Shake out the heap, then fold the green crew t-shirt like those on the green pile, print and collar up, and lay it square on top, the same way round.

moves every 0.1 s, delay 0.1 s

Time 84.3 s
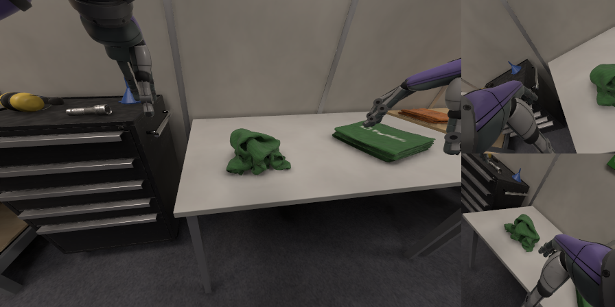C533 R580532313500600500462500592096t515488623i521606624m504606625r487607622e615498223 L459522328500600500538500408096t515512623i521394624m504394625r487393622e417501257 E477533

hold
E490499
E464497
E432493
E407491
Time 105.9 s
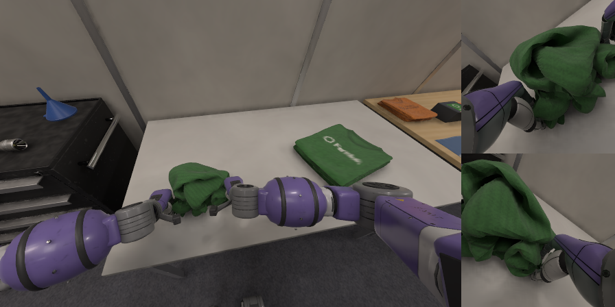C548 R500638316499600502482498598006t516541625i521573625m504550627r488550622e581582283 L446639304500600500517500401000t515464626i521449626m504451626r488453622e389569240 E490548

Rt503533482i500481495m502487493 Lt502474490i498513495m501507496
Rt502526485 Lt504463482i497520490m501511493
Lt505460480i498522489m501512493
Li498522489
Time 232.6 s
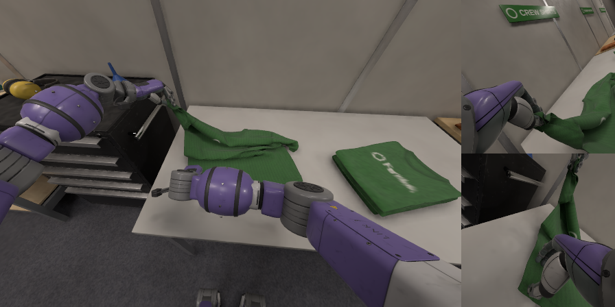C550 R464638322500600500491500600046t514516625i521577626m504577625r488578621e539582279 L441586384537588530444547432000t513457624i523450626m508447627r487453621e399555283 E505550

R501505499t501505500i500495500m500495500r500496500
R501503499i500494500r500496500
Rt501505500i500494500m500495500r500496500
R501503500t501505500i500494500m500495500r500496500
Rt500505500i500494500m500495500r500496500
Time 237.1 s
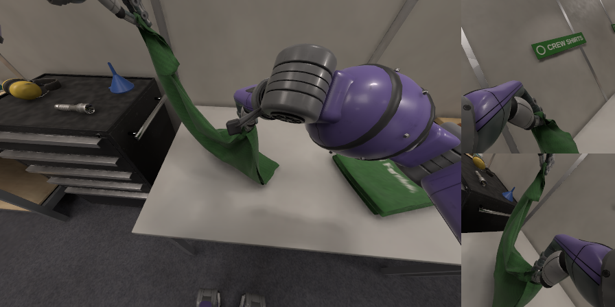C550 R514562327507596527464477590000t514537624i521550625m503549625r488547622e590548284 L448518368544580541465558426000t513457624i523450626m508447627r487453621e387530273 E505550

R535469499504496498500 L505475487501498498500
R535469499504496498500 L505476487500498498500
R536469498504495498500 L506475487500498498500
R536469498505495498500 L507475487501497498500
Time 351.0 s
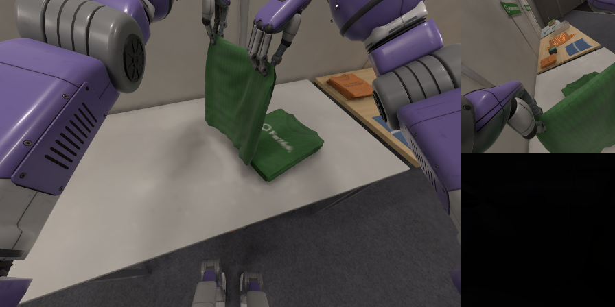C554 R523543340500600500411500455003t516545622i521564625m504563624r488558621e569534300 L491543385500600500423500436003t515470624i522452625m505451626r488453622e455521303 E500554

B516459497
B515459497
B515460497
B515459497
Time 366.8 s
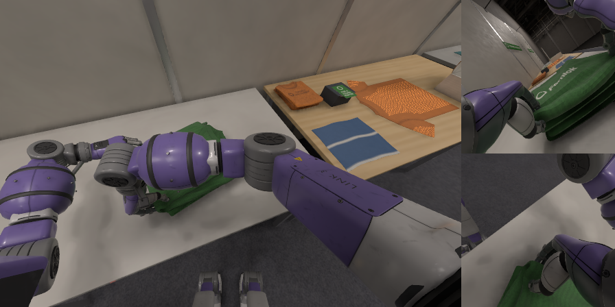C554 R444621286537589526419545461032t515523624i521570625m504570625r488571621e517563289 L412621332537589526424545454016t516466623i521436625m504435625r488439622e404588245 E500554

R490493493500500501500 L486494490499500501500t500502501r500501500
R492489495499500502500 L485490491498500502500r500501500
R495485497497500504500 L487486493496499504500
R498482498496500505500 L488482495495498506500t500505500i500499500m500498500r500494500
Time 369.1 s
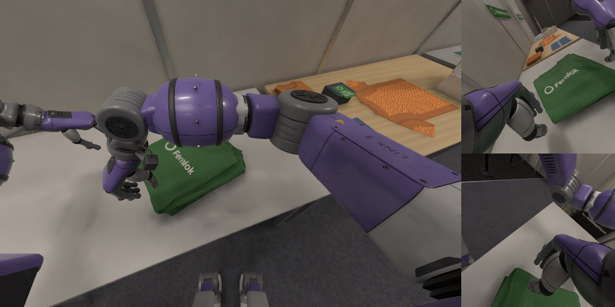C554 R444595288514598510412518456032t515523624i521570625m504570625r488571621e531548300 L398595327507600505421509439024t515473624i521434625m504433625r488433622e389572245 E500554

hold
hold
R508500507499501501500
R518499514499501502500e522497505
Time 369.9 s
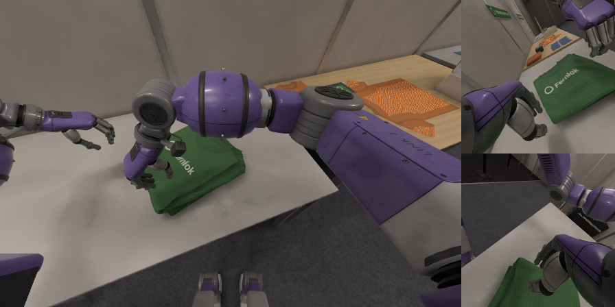C554 R454594296511599508410513457032t515523624i521570625m504570625r488571621e543548302 L398595327507600505421509439024t515473624i521434625m504433625r488433622e389572245 E500554

R537500529498502503500
R537500529498502502500
R536500529498502502500
R536500529498502503500
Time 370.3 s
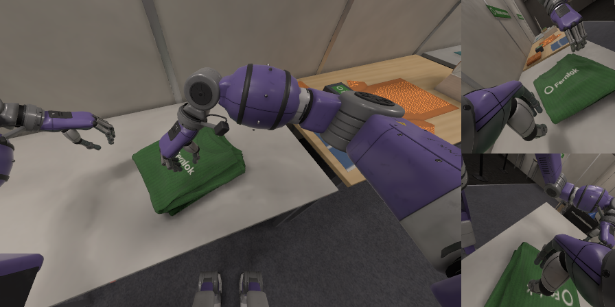C554 R471594308506600505409508460032t515523624i521570625m504570625r488571621e559550301 L398595327507600505421509439024t515473624i521434625m504433625r488433622e389572245 E500554

R537502529497503504500e529501493
R537504530496504504500
R536506530496503504500
R536508530497503504500
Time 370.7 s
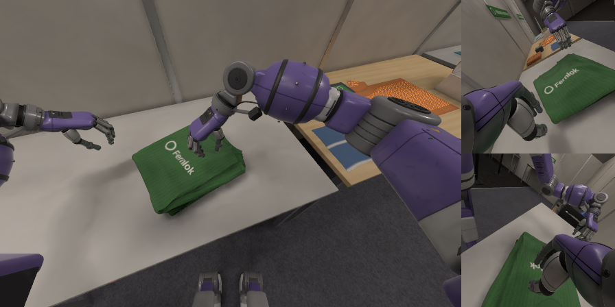C554 R486595321501600500407501464032t515523624i521570625m504570625r488571621e571551298 L398595327507600505421509439024t515473624i521434625m504433625r488433622e389572245 E500554

R536510529497503504500
R534510528497504505500
R527509522497503504500
R519507516
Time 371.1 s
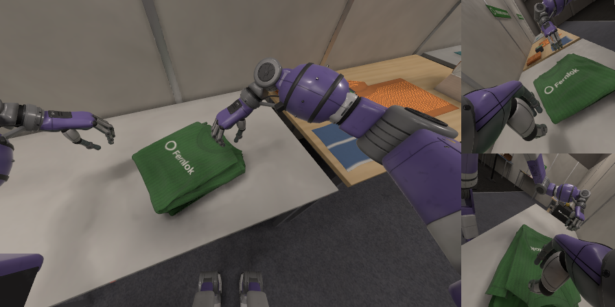C554 R502599334492600495405491469032t515523624i521570625m504570625r488571621e578554294 L398595327507600505421509439024t515473624i521434625m504433625r488433622e389572245 E500554

R509504508
R502501502500500500500
hold
R500500500
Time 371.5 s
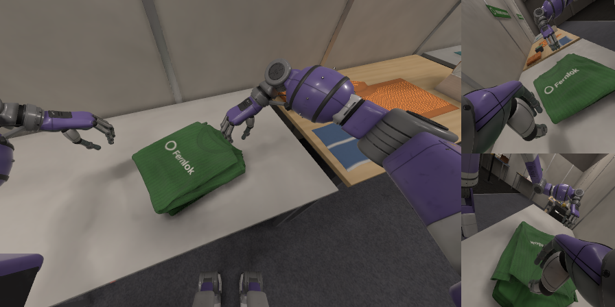C554 R506600337491599494405490469032t515523624i521570625m504570625r488571621e578555294 L398595327507600505421509439024t515473624i521434625m504433625r488433622e389572245 E500554

R500500500500501500500t500496500i500504500m500503500r500503500 L501500501
R499500499500504500500t500491500i500509500m500509500r500509500 L507500505
R499500497500508500500t500486500i500514500m500514500r500513500 L514500509499500501500
R500501495501513499500t500483500i500516500m500517500r500515500e518499492 L522500514499500502500
R500501493501517499500t500484500i500516500m500516500r500516500e521498490 L528501517499500502500
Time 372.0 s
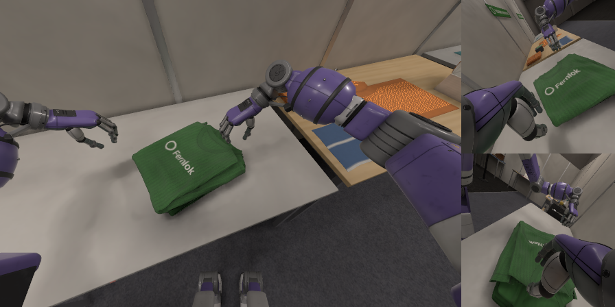C554 R506600336491599495403490478054t515512624i521582625m504582625r488582621e582555292 L402595329506600504421507439024t515473624i521434625m504433625r488433622e390572248 E500554

R499500492501517500500i500510500m500510500 L531502518499499502500
R498501492501517500500 L531502519499499502500
R498502492501517500500t500498500 L530503518499500502500
R497501492501518500500 L530502518499500502500
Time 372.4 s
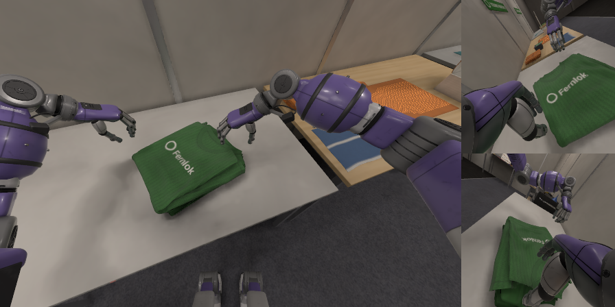C554 R505601333492600498400492499080t515499624i521594625m504594625r488595621e588555288 L414596336503600502422504438024t515473624i521434625m504433625r488433622e394574254 E500554

R497501492501518500500 L530503518499499502500
R497502492501517500500 L530503518499499501500
R497503491500517500500 L531504518499500501500
R497503490500517501500 L533505520500500501500
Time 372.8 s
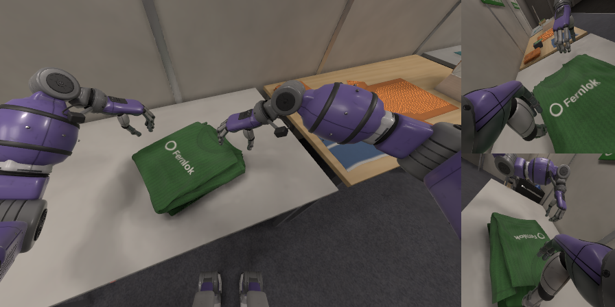C554 R504601330492600502404492525081t515499624i521595625m504595625r488596621e593555285 L426597344501600500422501438024t515473624i521434625m504433625r488433622e400575263 E500554

R497505491501517501500 L533507520
R496507489501517501500e503507494 L535509520
R495508489501517501500 L536511520500499500500
R495510489500518501500 L536513520
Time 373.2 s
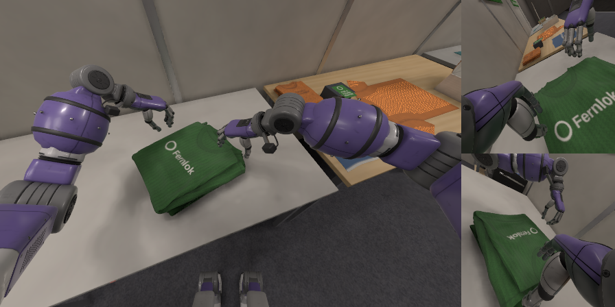C554 R502604325492599506415490551081t515499624i521595625m504595625r488596621e596558281 L443601353500600500422500437024t515473624i521434625m504433625r488433622e412576274 E500554

R495512491500518501500 L533514519
R495515491501518501500 L531516517
R495515494501517501500 L524518513501499500500
R496518495501516501500 L519521510
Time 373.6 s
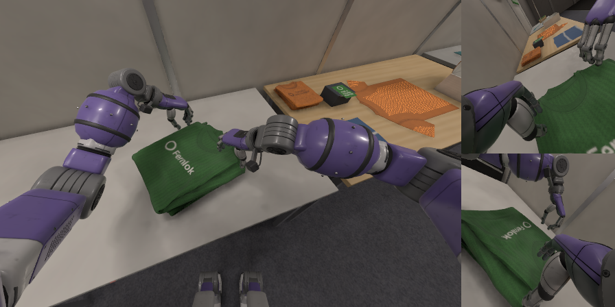C554 R500609322492599508432488572081t515499624i521595625m504595625r488596621e592567278 L457607361500600499423499437024t515473624i521434625m504433625r488433622e421577280 E500554

R498524497501511500500 L512526507
R498531498500505500500e494515492 L508531504
R499529499500502500500e496511494 L504529502
R499523500 L502522501
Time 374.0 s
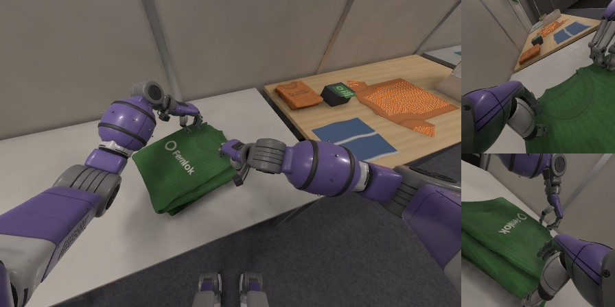C554 R499620321493599510442488581081t515499624i521595625m504595625r488596621e590574274 L462619364500600500423500436024t515473624i521434625m504433625r488433622e426580280 E500554

R500513499 L501512500
hold
Li500499501r500499500
Lt500499501m500500501
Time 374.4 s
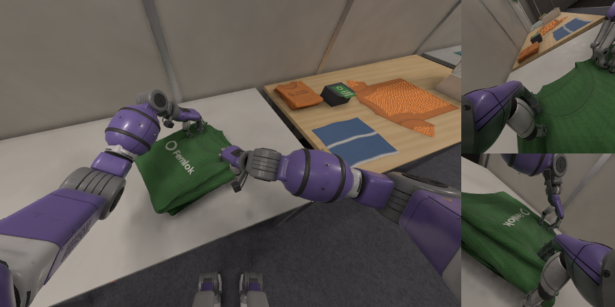C554 R499624321492599511443487581081t515499624i521595625m504595625r488596621e589576273 L462622364500600500423500436024t515474624i521435625m504434625r488434621e426581280 E500554

hold
Lt500498500m500499501
Li501498500r500499500
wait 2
R500501501t500504500i500496500m500496500r500496500 L500502500
R500500502t500509500i500490500m500491500r500490500 L501500501i500499500
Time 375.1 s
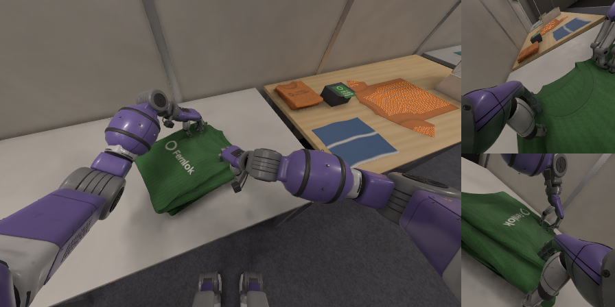C554 R499624321492599511443487581081t515499624i521595625m504595625r488595621e589576273 L462622364500600500423500436024t515473625i521434625m504434625r488433621e426581280 E500554

R501499502t500503500i500498500m500499500r500494500 L502501501
R503499502t500515500i500491501m500495500r500495500 L504501501t500498500m501498501
R503500503t501528498i500483500m500491500r500496500 L506501501
R503500504t502535494i499478499m500487499 L507501501
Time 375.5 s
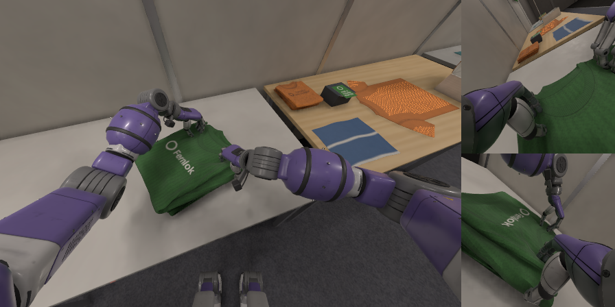C554 R500623322492599510442487581054t515517624i521585626m504587625r488586621e590575274 L463622365500600500423500436025t515473625i521433625m505434626r488433621e427580280 E500554

R504500503t502528493i499479497m500486498r500493500 L508501501i499500500
R505501503t501514496i500484497m500487499r500489500 L509501501m499499500
R504501503t499503500i500491499r500486500 L509501501t501498499i500501500
R504501502t499494503m500495501r500488500 L507500501
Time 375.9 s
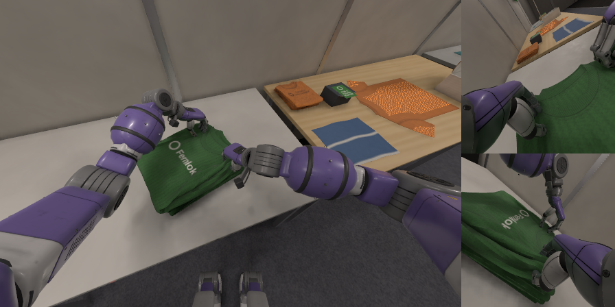C554 R501623323492599510442487581015t517540620i521569624m504572624r488577621e590574274 L466622365500600500423500436025t514473625i521433625m504433626r488433621e429580281 E500554

Rt499493503i500496500m500497501r500491500 L504500501
Rt499494502i500497500r500494500
Rt499496501m500498500r500496500 Lm500501500
Rt499496501m500498500r500497500
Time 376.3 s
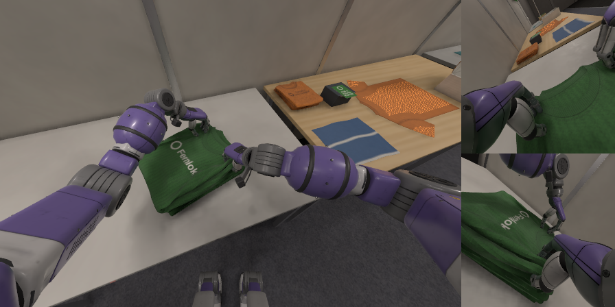C554 R501623323492599510442487581021t516532623i521568625m504569625r488565622e591574274 L468622365500600500423500436024t515472624i521434625m504433626r488433621e430580281 E500554

Ri500498500 Lt501499500
Rt499497501
Rr500498500
Rt500498501
R503502501t500497500i499500500m500499500r500501500 L502501500
R504502502t500495500i500502500m500502500r500506500 L504501501
R506502503t500494500i500503500m500503500r500508500 L507501502
R508501503t500495500i500503500m500503500r500507500 L509500502
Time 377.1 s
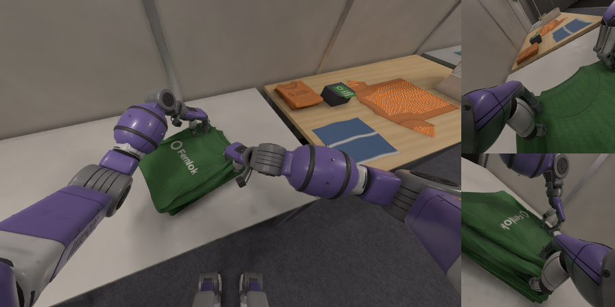C554 R502623323492599510442487581028t515526624i521569625m504569625r488567622e592574273 L469622365500600500423500436023t515473624i521434625m504434626r488433621e431580282 E500554

R508501504m500502500 L510500502
R507500504i499501500 L509501502
R505500503 L506501501t500499500
R504500503 L504501501
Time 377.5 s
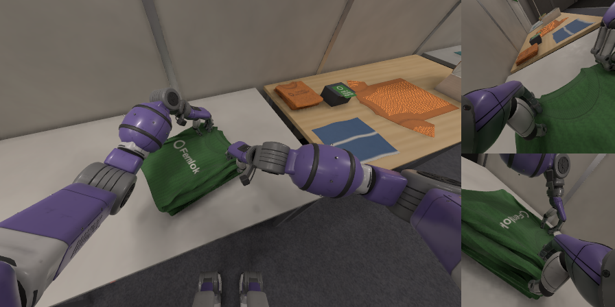C554 R505623325493599510442487581034t515523624i521572625m504572625r488572622e593572273 L472622366500600500423500436023t515473624i521434625m504434626r488433621e433580282 E500554

L503501500
hold
hold
Ri500499500
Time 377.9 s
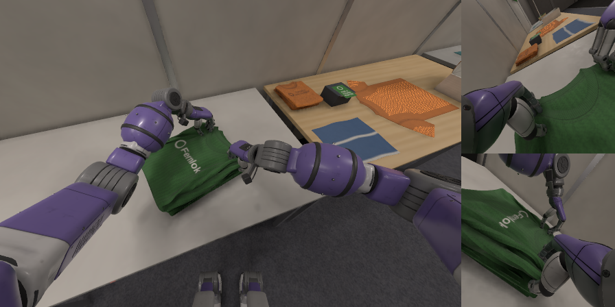C554 R506623325493599510442487581034t515522624i521572625m504572625r488572622e594572273 L473622366500600500423500436024t515473624i521434625m504434626r488433621e433580282 E500554

Rt500496500i501503500m500504500r500504500
R501501498t500490500i501510500m500511500r500509500 L501501500
R503501497t500488500i500516500m500516500r500512500
R505501496i500514500m500514500 L503501499
R506500495m500510499 L504501498i500499500
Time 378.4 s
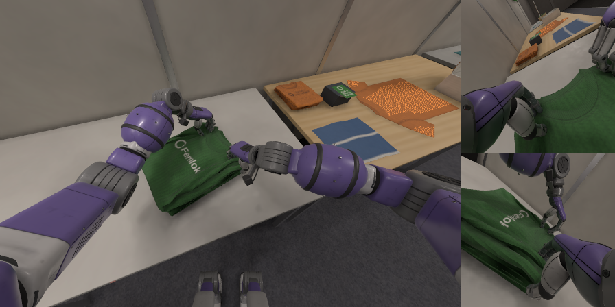C554 R507623324493599510442488581060t515511624i521587625m504587625r488584622e595572272 L474622366500600500423500436024t515473624i521434625m504434626r488433621e433580282 E500554

R506500494i500499500m500499500 L504501498
R505500495i500496500m500495500 L503500498
R504500496i500496500 L502500499t501499501
R503499497 L501499500
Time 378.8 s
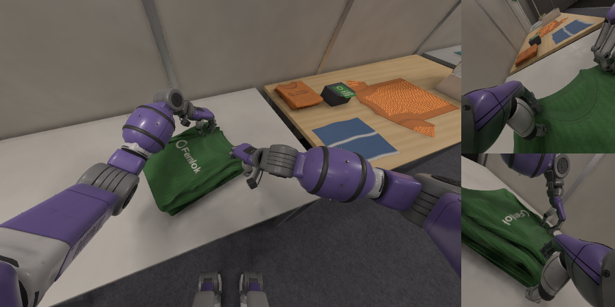C554 R509623322493599510442487581061t515510624i521586625m504586625r488585622e597572270 L475622365500600500423500436024t515473625i521434625m504434626r488433621e433581282 E500554

R503490497i500498500 L501490500
R502479498 L501480499
R503470500500499499500e506483508 L498470499t501500499
R504466501499497499500 L494466498t500501499
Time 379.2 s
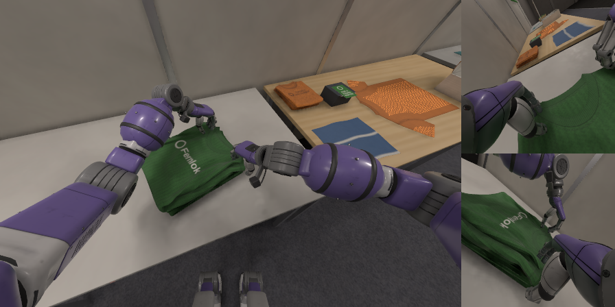C554 R510617321493599510442487581060t515510624i521584625m504585625r488585622e598570270 L475616365500600500423500436023t515472625i521433625m504434626r488433621e433580282 E500554

R508468503499495499500 L484466494
R512471505499493499500 L474468489
R515475506498493499500 L465471484
R515478507498493499500 L460475481
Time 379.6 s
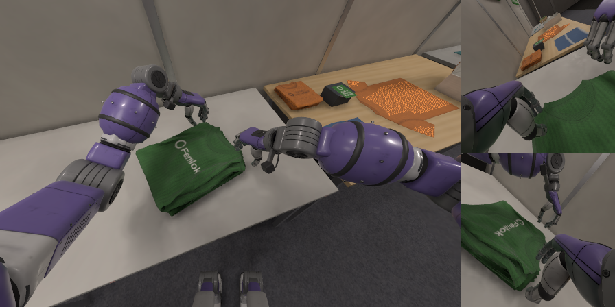C554 R515603323494599508435490575060t515510624i521584625m504585625r488585622e604558272 L465600360500600501423500436024t515473624i521433625m504434626r488433621e423577281 E500554

R514482507499493499500 L460481481e475499486
R514484508499493499500 L460485482
R513487507498493499500 L463491482499499500500
R511488507498493499500 L463492482499498500500
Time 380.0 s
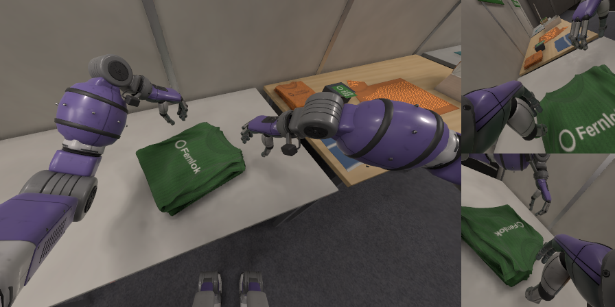C554 R520596325494600506428492569060t515510624i521584625m504585625r488585622e607552272 L450594353500600501423500436024t515473624i521433625m504434626r488433621e415577276 E500554

R511488508499493499500 L463493481
R510489509499493498500 L462494481500499500500
R510490509499494498500 L462495480500498500500
R509491510499494498500 L462495480499498500500
